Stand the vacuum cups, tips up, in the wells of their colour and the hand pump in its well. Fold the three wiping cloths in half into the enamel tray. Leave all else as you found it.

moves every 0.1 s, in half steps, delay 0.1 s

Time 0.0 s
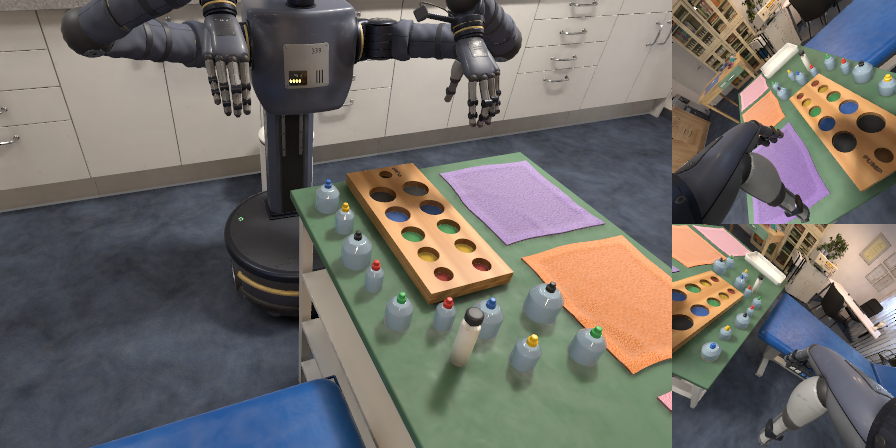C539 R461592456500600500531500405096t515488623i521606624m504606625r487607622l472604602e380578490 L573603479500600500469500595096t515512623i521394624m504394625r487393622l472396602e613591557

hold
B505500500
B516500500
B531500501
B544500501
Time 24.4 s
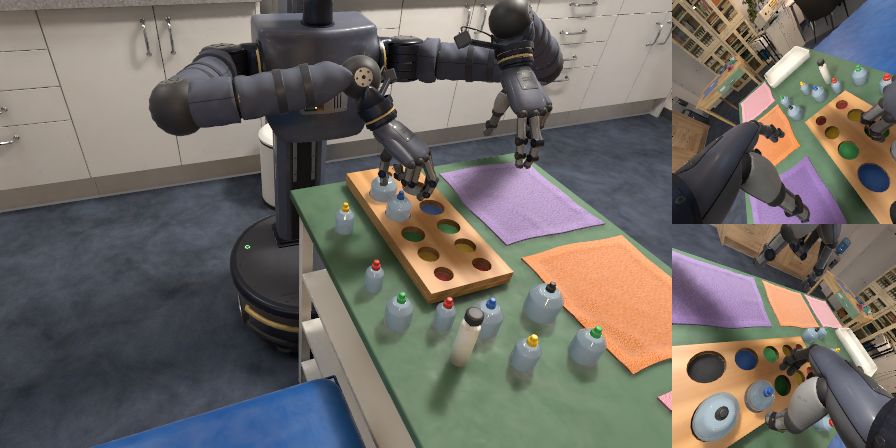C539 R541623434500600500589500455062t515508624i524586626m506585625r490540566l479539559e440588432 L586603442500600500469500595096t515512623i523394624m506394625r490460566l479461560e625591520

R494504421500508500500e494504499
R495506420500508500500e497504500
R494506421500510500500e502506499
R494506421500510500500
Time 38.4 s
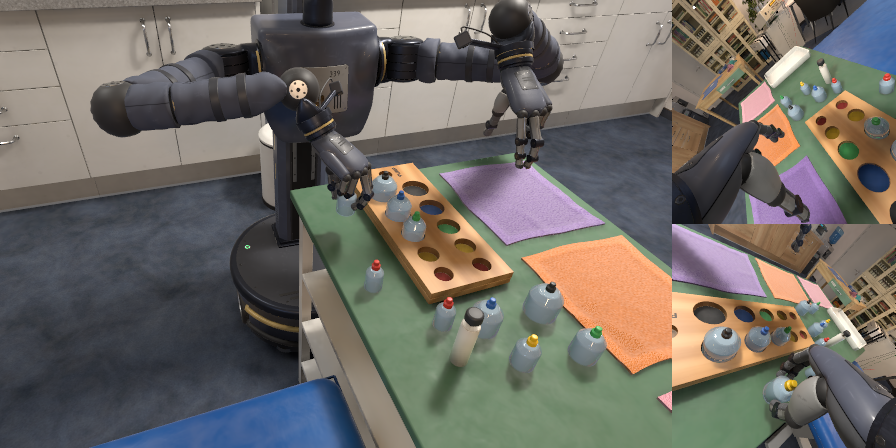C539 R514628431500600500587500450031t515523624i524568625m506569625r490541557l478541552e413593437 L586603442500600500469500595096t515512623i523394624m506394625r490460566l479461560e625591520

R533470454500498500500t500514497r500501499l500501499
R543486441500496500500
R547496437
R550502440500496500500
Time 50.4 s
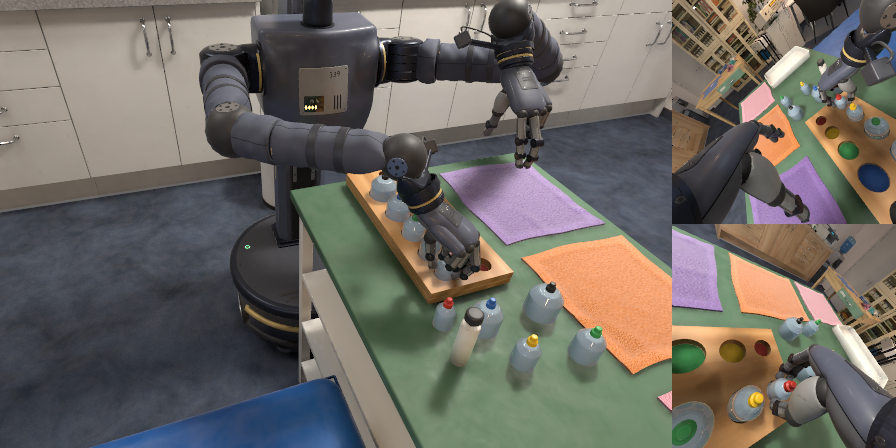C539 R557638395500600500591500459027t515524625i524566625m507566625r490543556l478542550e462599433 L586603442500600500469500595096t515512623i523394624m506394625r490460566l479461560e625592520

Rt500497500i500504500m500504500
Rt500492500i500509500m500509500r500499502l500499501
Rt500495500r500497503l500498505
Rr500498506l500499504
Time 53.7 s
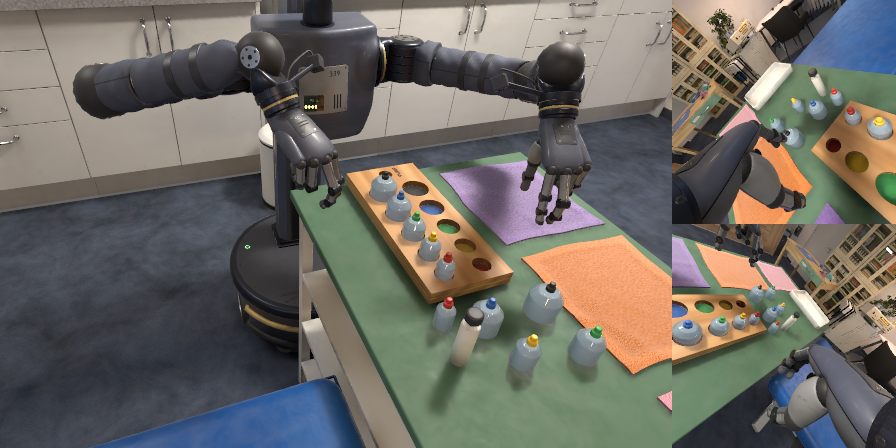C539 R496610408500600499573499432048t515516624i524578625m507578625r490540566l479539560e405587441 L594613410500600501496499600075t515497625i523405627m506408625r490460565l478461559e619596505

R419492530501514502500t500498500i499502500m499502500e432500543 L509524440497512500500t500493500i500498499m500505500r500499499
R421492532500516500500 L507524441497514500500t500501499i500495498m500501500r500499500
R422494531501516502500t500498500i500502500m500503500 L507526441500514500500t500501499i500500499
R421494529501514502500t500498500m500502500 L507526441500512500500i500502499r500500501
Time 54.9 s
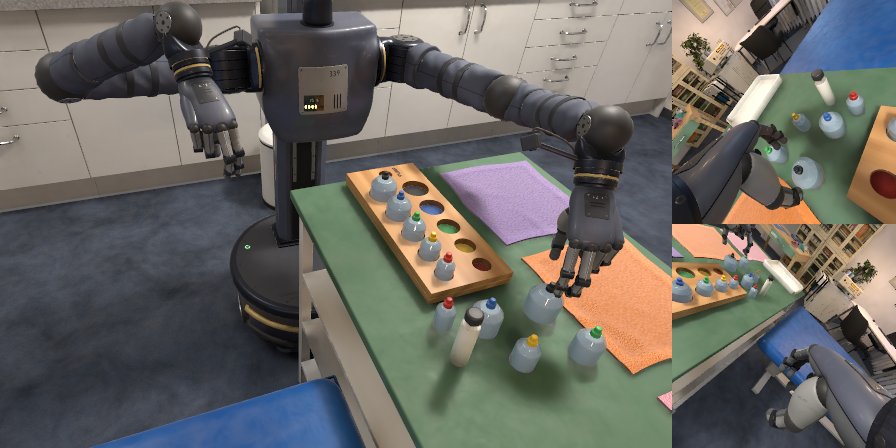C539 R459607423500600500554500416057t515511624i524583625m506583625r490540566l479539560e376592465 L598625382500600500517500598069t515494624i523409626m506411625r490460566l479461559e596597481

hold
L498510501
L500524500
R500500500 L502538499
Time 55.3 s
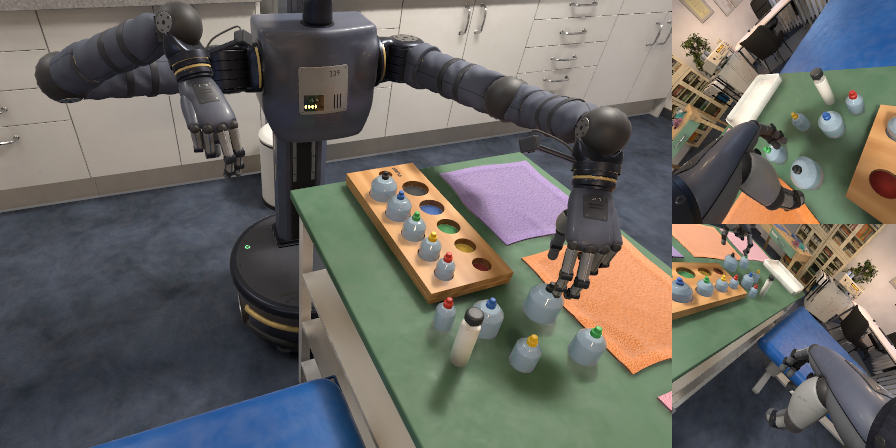C539 R459607423500600500554500416057t515511624i524583625m506583625r490540566l479539560e376592465 L598626382500600500517500598072t515497625i523409625m506410625r490460566l478461560e597598482

L502546499
L502550499e509522505
L502548499
L500540500
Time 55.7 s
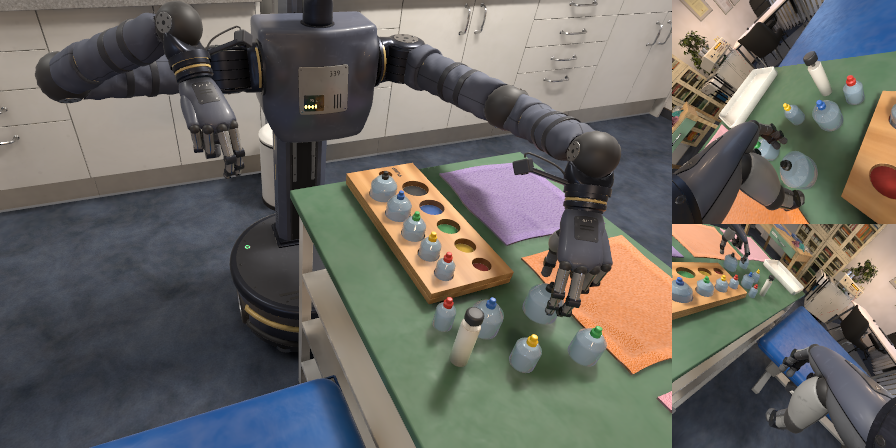C539 R459607423500600500554500416057t515511624i524583625m506583625r490540566l479539560e376592465 L598637382500600500517500598072t515497625i523409625m506410625r490460566l478461560e598603483

L500530500
L500514500
L500504500
hold
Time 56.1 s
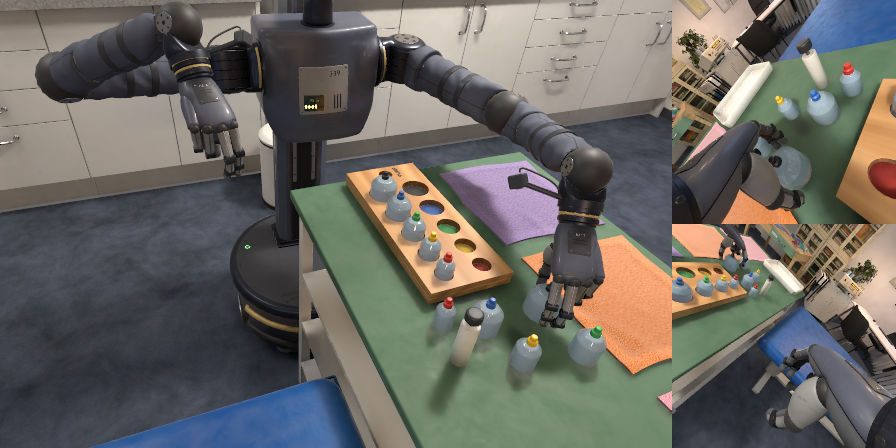C539 R459607423500600500554500416057t515511624i524583625m506583625r490540566l479539560e376592465 L598642382500600500517500598072t515497625i523409625m506410625r490460566l478461560e599606483

Lt500496500i500506500m500505500
hold
Li500506500m500505500
Lt500497500i500505500m500505500
Lt500497500i500505500m500505500
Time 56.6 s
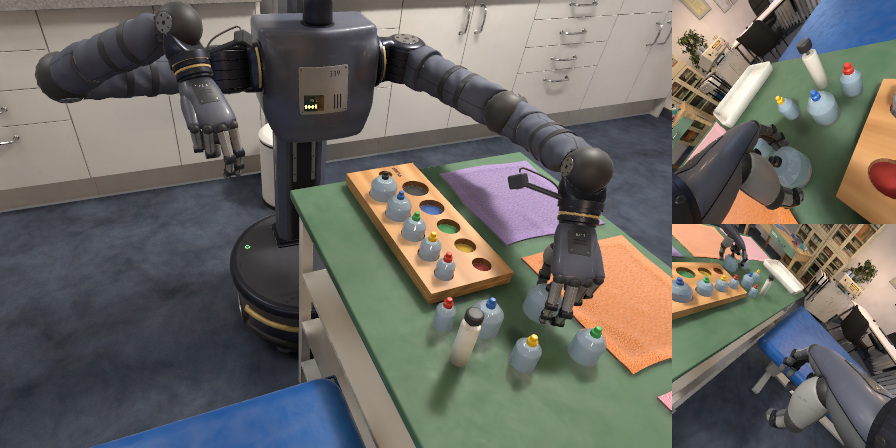C539 R459607423500600500554500416057t515511624i524583625m506583625r490540566l479539560e376592465 L598642382500600500517500598063t515493625i523416625m506415625r490460566l478461560e599606483

Lt500496500i500505500m500505500
Li500505500m500505500
Lt500496500i500505500m500505500
Lt500496500i500505500m500505500
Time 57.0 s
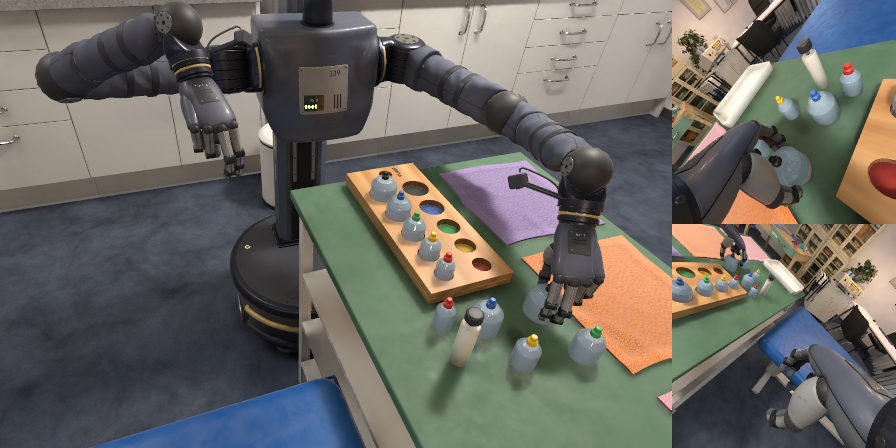C539 R459607423500600500554500416057t515511624i524583625m506583625r490540566l479539560e376592465 L598642382500600500517500598053t515490625i523422625m506422625r490460566l478461560e599606483

Lt500499500i501500500m500501500
Lt500493500i500502500m500502500r500500499l501500499
Lt501487499i500504500m500504499r500500497l501500497
Lt501484498i499507499m500506498
Lt501486498r500500497l501500497
Lt501485498i499509499m500509498r500500497l501500497
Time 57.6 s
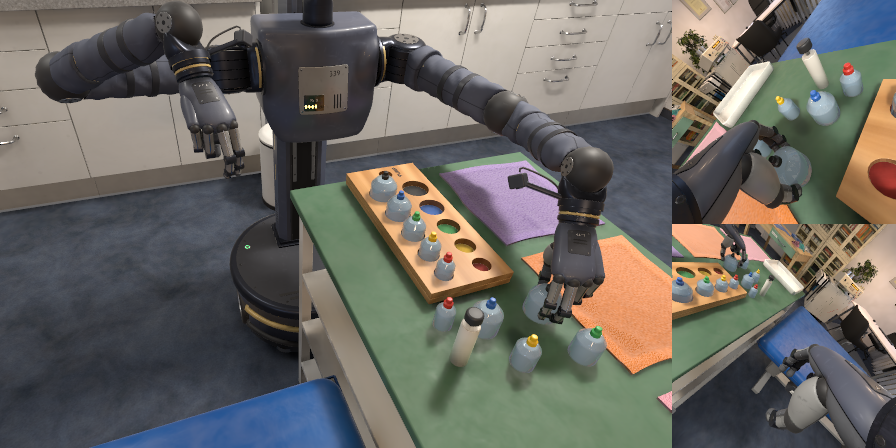C539 R459607423500600500554500416057t515511624i524583625m506583625r490540566l479539560e376592465 L598642382500600500517500598050t515488625i524423626m506423625r490460564l479461557e599606483

hold
Lr500500497l500500498
hold
Lr499500497l500499498
L500494500
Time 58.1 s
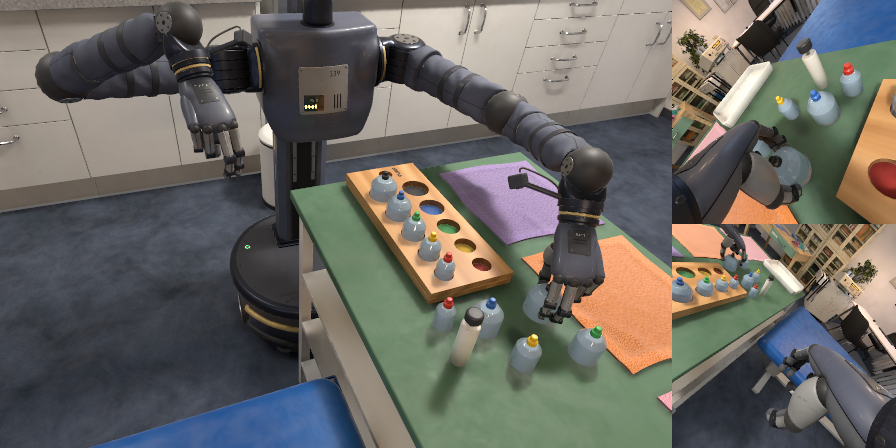C539 R459607423500600500554500416057t515511624i524583625m506583625r490540566l479539560e376592465 L598642382500600500517500598050t515488624i524424626m506424625r491460560l479461554e599606483

L500484500
L500468500r500499499l500499499
L498454501
L497446505
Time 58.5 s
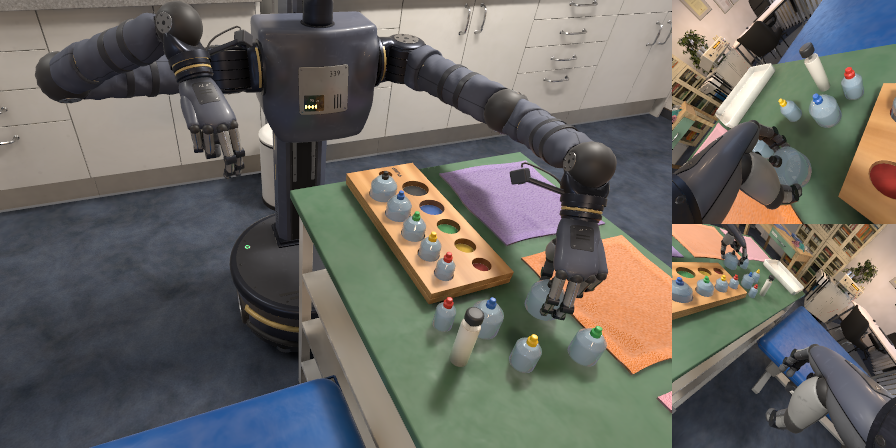C539 R459607422500600500554500416057t515511624i524583625m506583625r490540566l479539560e376592465 L598639382500600500517500598050t515488624i524424626m506424625r490460558l479460552e599604483

L493440513500502500500r500499499l500499499
L486450531500504500500
L477472551500506500500e550502544
L471492566500506500500r500499499e559512553
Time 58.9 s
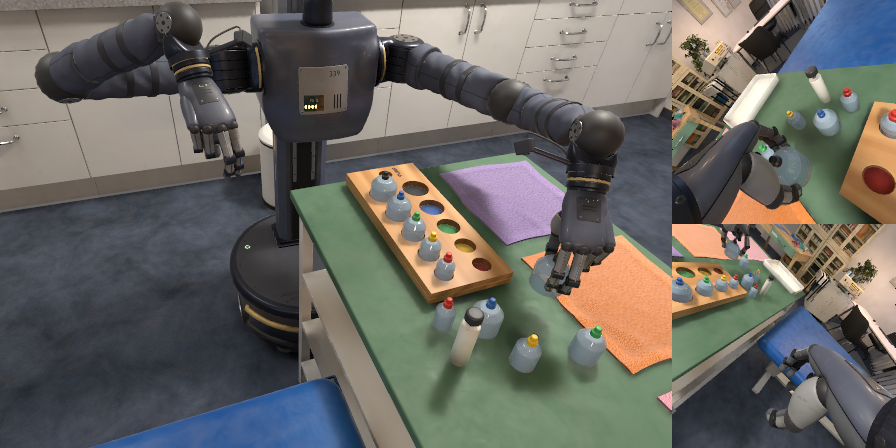C539 R459607422500600500554500416057t515511624i524583625m506583625r490540566l479539560e376592465 L596627385500600500519500598050t515488624i524424626m506424625r490458557l478458551e601600485

L468500573501506502500e557512560
L467500574501508502500e549512556
L466502573501508502500
L467502572501506502500
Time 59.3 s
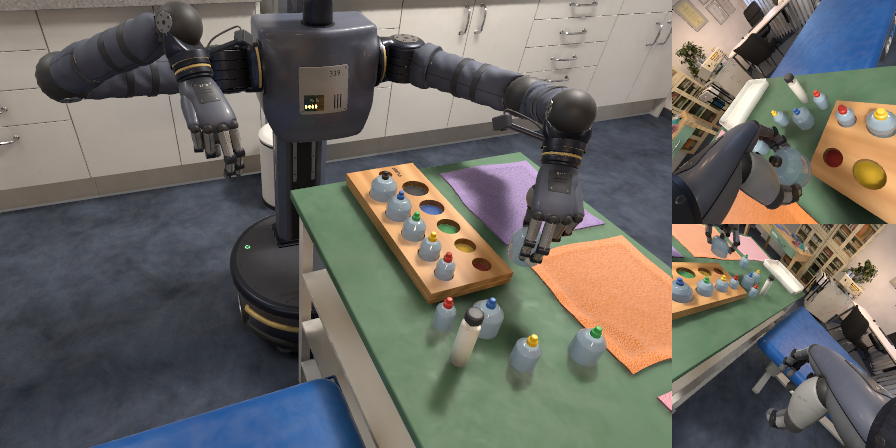C539 R459607423500600500554500416057t515511624i524583625m506583625r490540566l479539560e376592465 L589625400500600499524501597050t515488624i524424626m506424625r490458556l478458551e614602497

L467500572503506500500
L467498572503508500500
L466500570501508502500
L463502570501508502500
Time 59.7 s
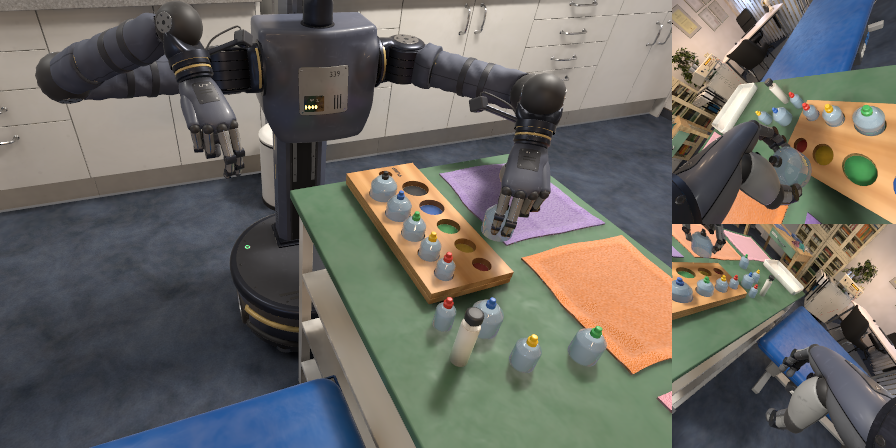C539 R459607423500600500554500416057t515511624i524583625m506583625r490540566l479539560e376593465 L582626416500600500529500596050t515488624i524424626m506424625r490458556l478458551e620605507

L462500568500508500500
L461500567500508500500e517494538
L458500566501508502500e514492534
L457498565501508502500e509498524
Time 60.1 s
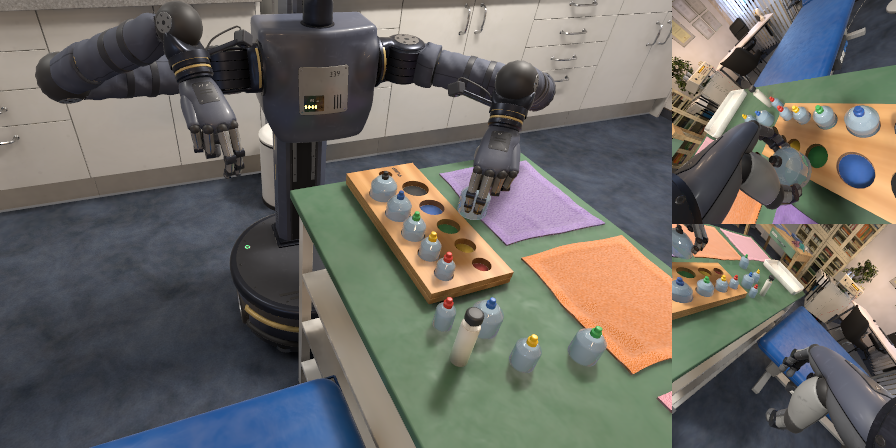C539 R459607423500600500555500416057t515511624i524583625m506583625r490540566l479539560e376592465 L574626432500600499534500594050t515488624i524424626m506424625r490458556l478458551e625605516

L454500564503510500500e506504518
L453500563503510500500e508496519
L453500560500510500500
L453500560500508500500
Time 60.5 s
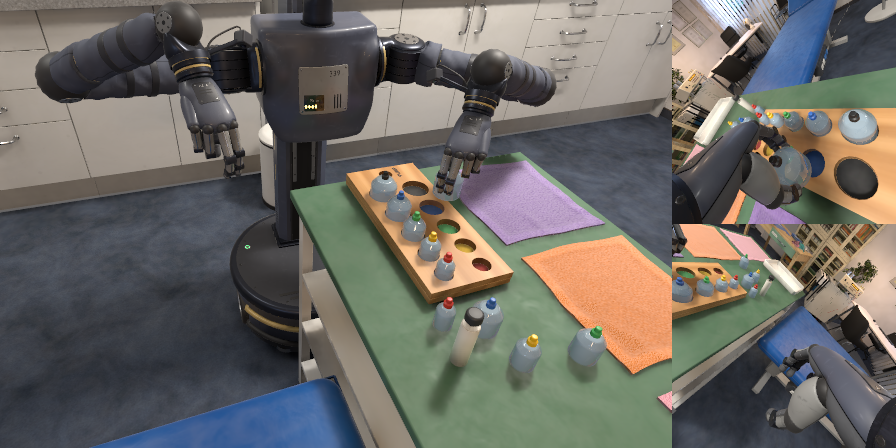C539 R459607422500600500554500416057t515511624i524583625m506583625r490540566l479539560e376592465 L564626446500600500541500591050t515488624i524424626m506424625r490458556l478458551e627605522

L455500559501508502500
L463508550501508502500
L476524531
L488532514500502500500
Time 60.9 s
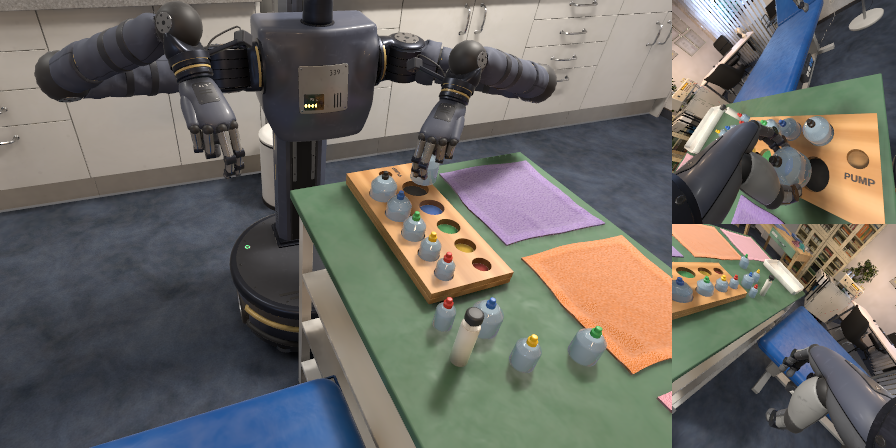C539 R459607423500600500554500416057t515511624i524583625m506583625r490540566l479539560e376592465 L554627459500600500546500589050t515488624i524424626m506424625r490458556l478458551e628604524

L497528505
L500518503
L500508500
hold
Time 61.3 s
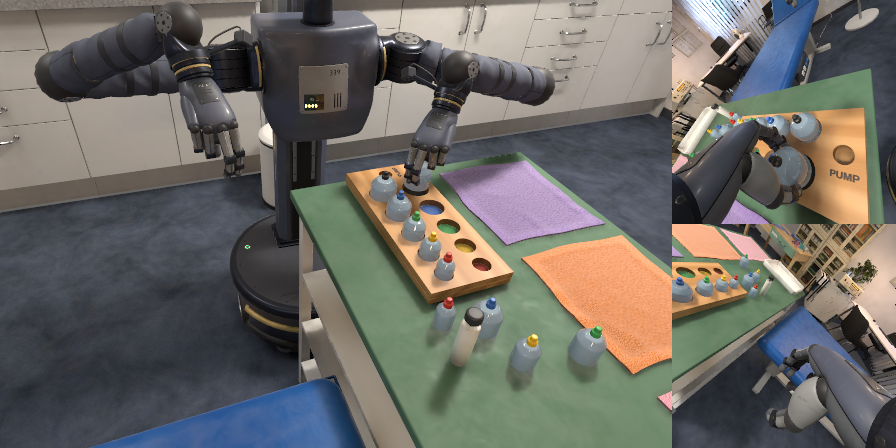C539 R459607423500600500554500416057t515511624i524583625m506583625r490540566l479539560e376592465 L553632461500600500547500588050t515488624i524424626m506424625r490458556l478458551e628607526

hold
hold
L501506502
L500512503
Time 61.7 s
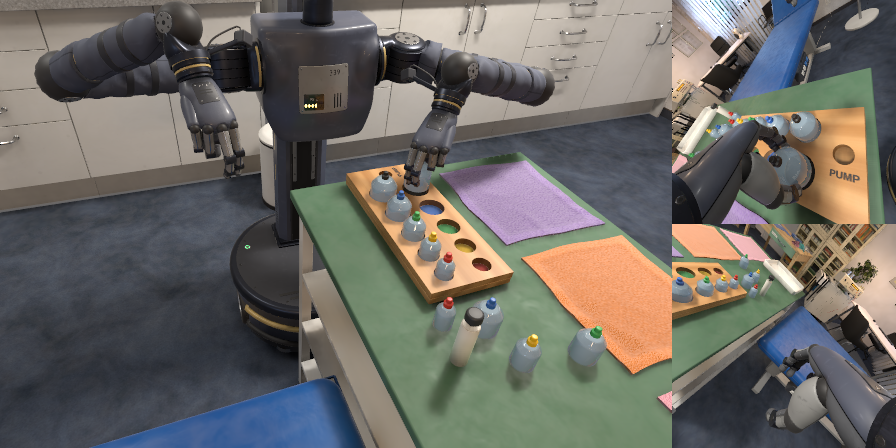C539 R459607423500600500554500416057t515511624i524583625m506583625r490540566l479539560e376592465 L553633460500600500547500588050t515488624i524424626m506424625r490458556l478458551e628607526

L500516503
L500518500
L500518500
L500514500
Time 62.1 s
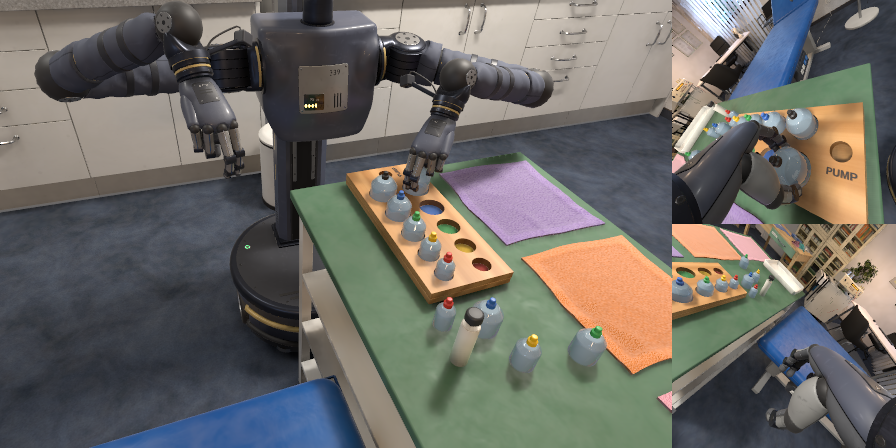C539 R459607423500600500554500416057t515511624i524583625m506583625r490540566l479539560e376592465 L553637461500600500547500588050t515488624i524424626m506424625r490458556l478458551e628608527

L500508500
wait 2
Lt500488499i499506499m500506499
Lt500496500i500502500m500502500
Lt500501500i500499500m500499500
Lt500502500i500498500m500498500
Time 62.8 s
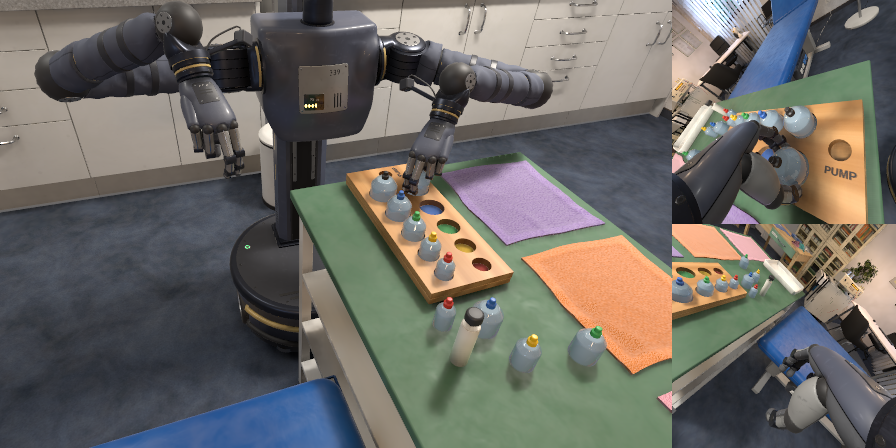C539 R459607423500600500554500416057t515511624i524583625m506583625r490540566l479539560e376592465 L553638461500600500547500588052t515490624i524423626m506423626r490458556l478458551e628609527

Lt500503500i500497500m500497500
Lt500504500i500496500m500496500
Lt500507500i500490500m500490500r500500503l500502504
Lt500503500r500501504l500501503
Lr500502507l501502506
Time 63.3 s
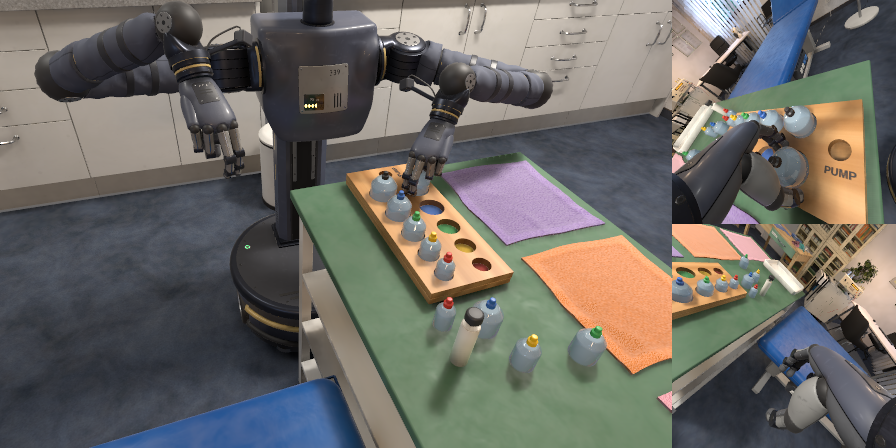C539 R459607423500600500554500416057t515511624i524583625m506583625r490540566l479539560e376592465 L553638461500600500547500588066t515495625i524415626m507415626r490458558l478460553e628609527

Lr500500504
Lr500500504l500500503
Ll500500502
Lr500500502l500500502
Lr500500502
